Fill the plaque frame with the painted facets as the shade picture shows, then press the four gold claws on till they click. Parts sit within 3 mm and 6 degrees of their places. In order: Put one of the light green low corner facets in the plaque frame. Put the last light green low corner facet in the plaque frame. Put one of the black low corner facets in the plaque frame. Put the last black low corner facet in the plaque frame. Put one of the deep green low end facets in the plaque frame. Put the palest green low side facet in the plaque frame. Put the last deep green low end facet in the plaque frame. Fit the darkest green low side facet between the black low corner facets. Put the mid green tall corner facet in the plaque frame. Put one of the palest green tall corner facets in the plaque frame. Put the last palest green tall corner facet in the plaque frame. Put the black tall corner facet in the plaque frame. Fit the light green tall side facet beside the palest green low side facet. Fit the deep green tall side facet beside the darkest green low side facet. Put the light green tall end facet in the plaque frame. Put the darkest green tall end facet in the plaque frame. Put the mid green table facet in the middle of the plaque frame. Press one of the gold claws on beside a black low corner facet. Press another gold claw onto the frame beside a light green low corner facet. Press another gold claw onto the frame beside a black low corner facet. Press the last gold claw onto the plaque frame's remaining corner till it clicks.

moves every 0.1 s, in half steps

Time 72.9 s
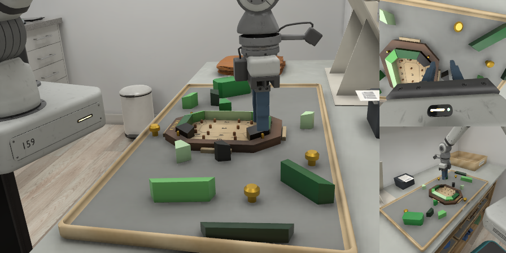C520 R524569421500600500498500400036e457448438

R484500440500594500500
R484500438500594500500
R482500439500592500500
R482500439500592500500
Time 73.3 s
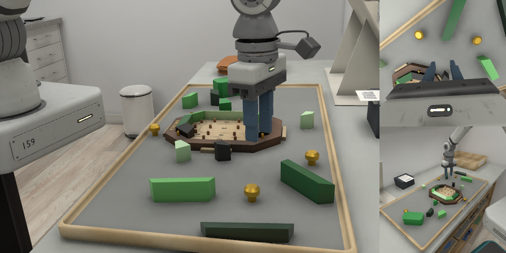C520 R521569408500600500431500427036e456449432

R482500441500594500500
R484500440500594500500
R484498440500594500500
R482500441500594500500
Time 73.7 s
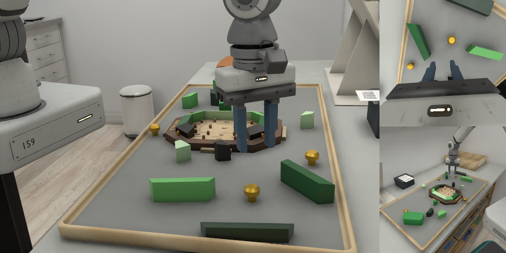C520 R518569397501600500403501476036e454450426

R482500441500594500500
R484500438500594500500
R484498438500594500500
R482500441500594500500
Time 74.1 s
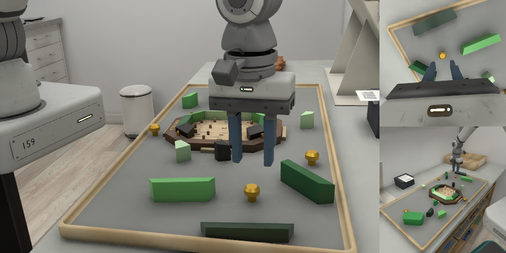C520 R515569383500600500412500547036e453451420

R482500441500594500500
R482502441500594500500
R484506438500594500500
R484512440500592500500
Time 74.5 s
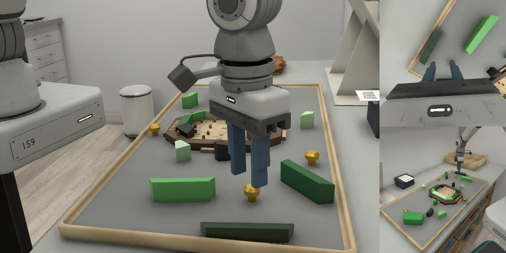C520 R512570371500600500459500591036e452454414

R485522444500584500500
R486528454500574500500
R490526470498550501500
R493518483498528501500
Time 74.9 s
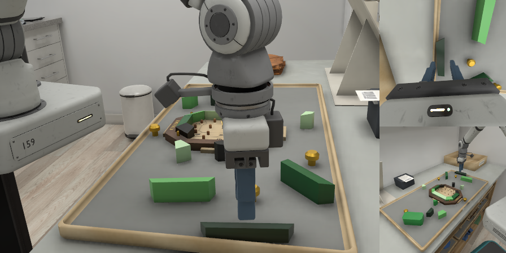C520 R509575362500600500508500600036e452458408

R498510492500512500500
hold
hold
hold
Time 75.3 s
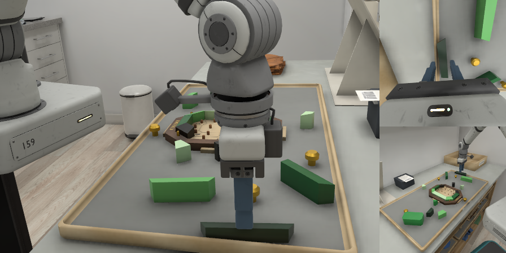C520 R509576360500600501514499599036e452459407

hold
hold
R502512501
R505524503
R504530501
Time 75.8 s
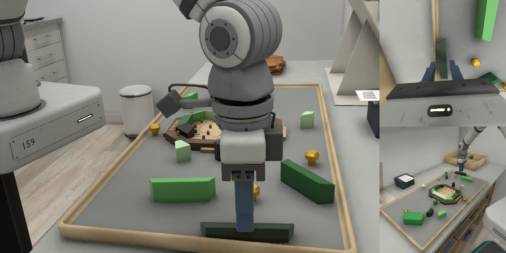C520 R509577361500600500514500599036e453461406

R502524499
R498514501
hold
hold
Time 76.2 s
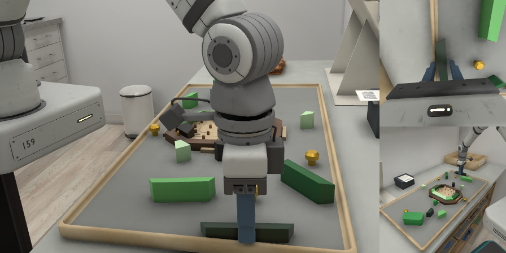C520 R509582361500600500514500599036e455462405

hold
R500498500500498500464
hold
hold
R500500500
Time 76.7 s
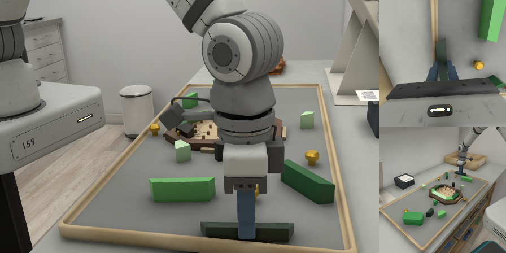C520 R509581361500600500513500599022e455462405

hold
hold
R500490500
R500472500
R499452504498496501500
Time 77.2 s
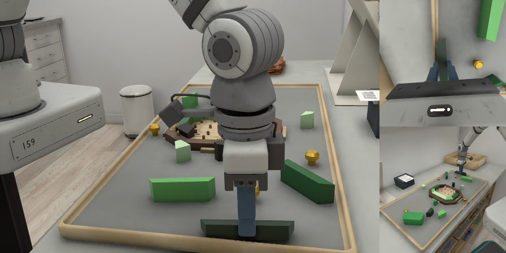C520 R510579361500600500513500599021e454461406

R499436513500488500500
R500440531500468500500
R497454552500440500500
R496474571500418500500
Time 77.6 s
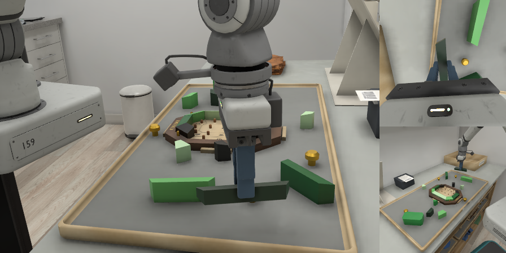C520 R509569365500600500498500600021e450454412

R498488579500408500500
R497498582501406502500
R497500583501406502500
R497500583501404502500
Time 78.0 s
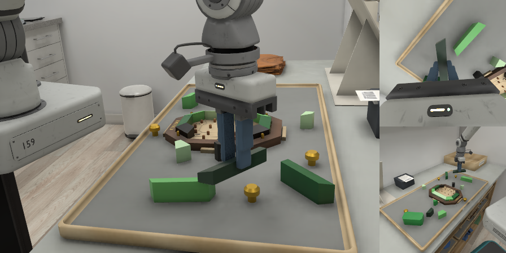C520 R508567383500600500433500574021e449448421

R497498583500404500500
R497500583502404499500
R497500583502404499500
R497500582500404500500
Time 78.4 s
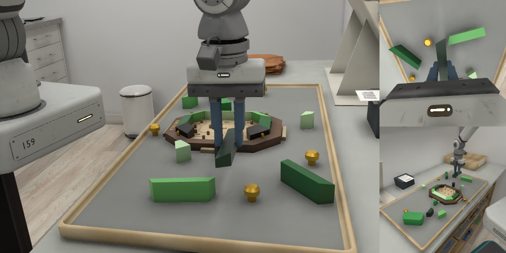C520 R508567397500600500403500524021e447444429

R499498581500406500500
R497498583501406502500
R497500583501404502500
R497500583500404500500
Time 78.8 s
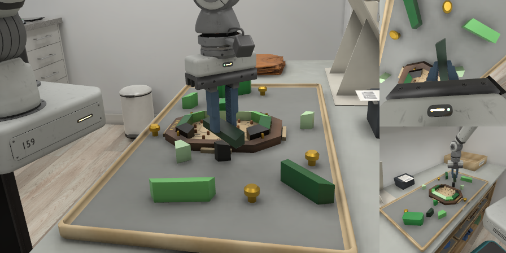C520 R507567416500600499412499452021e446441437

R499498583502404499500
R498502579502410499500
R498512571500418500500
R498518554500436500500
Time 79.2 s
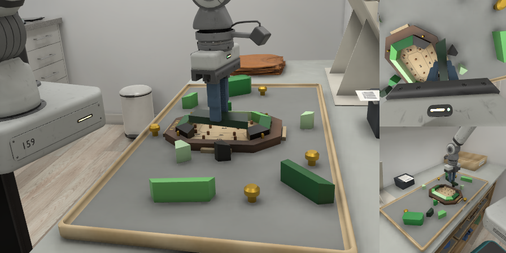C520 R506568431500600500457500410021e446439444

R497522536501458502500
R498520517502480499500
R500514506
R500508500500500500500
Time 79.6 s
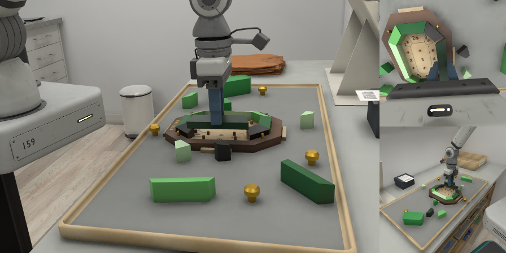C520 R505572436500600500476500403021e448440446

hold
hold
hold
hold
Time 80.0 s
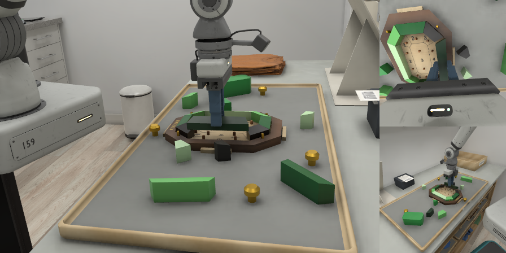C520 R506572436500600500475500403021e449440446

R500508500
R500516500500498500500
R501520504
R502518506
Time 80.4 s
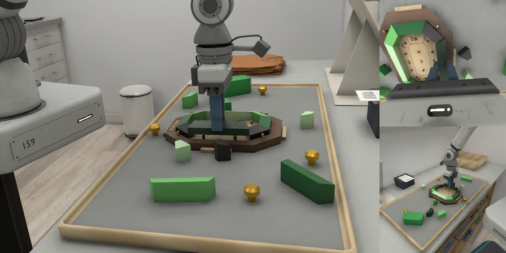C520 R506575437500600500476500403021e450442446

R500516506
R501516502
R500512500
R500510500
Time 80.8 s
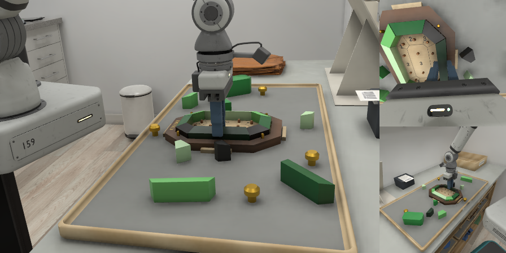C520 R506578437500600500476500403021e453443446

R498506501
hold
hold
R500502500500500500510
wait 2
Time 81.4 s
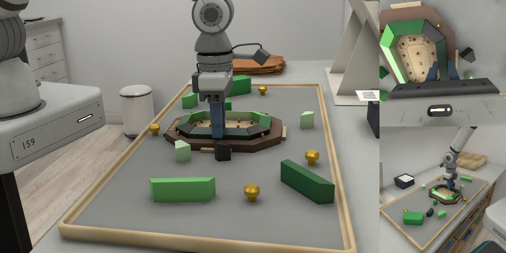C520 R506579437500600500476500403029e453444446

hold
hold
hold
R500480500500500500505
R499460502
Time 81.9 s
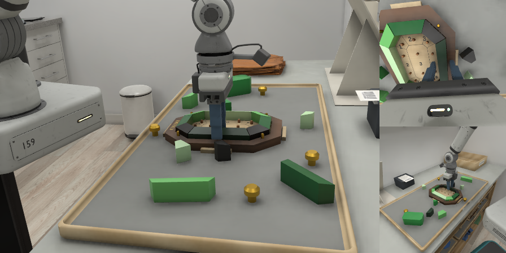C520 R506578437500600500476500403036e453443446

R501452510500498500500
R503460526500494500500
R511476557500486500500
R515488587500478500500
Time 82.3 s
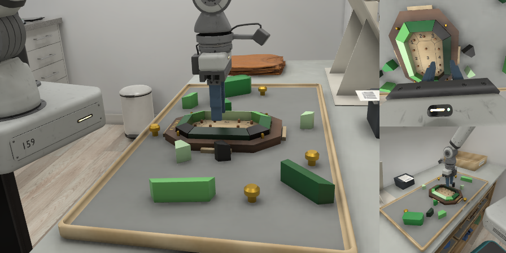C520 R506570440500600500479500402036e448439449

R518496607500474500500
R519498613500474500500
R518502615502474499500
R518508615502472499500
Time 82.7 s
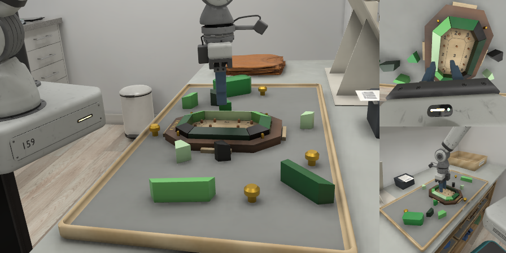C520 R509569461500600499496499400036e449440460

R518512607502474499500
R516514591500478500500
R508512562500486500500
R505508536502492499500
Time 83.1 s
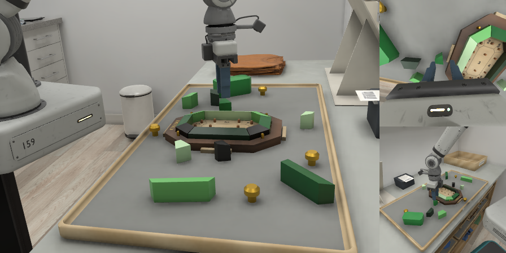C520 R512572483500600499514499401036e452443469

R502504514502496499500
hold
hold
hold
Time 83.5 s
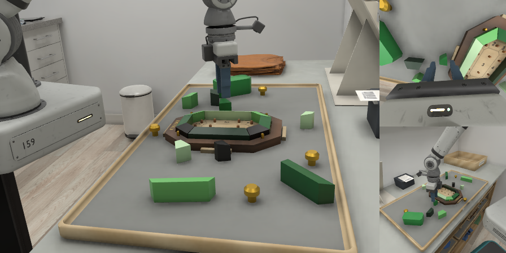C520 R512573484500600500515500401036e453444470

R500514500
R500526500
R500532500
R500524500
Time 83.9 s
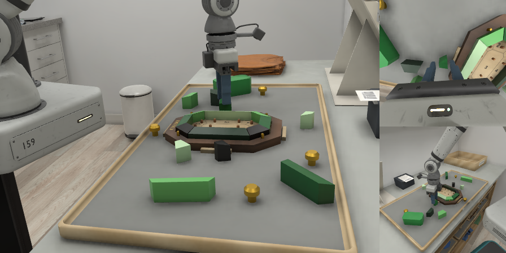C520 R513577484500600500515500401036e455446471

R498514501
R500506500
hold
hold
R500498500
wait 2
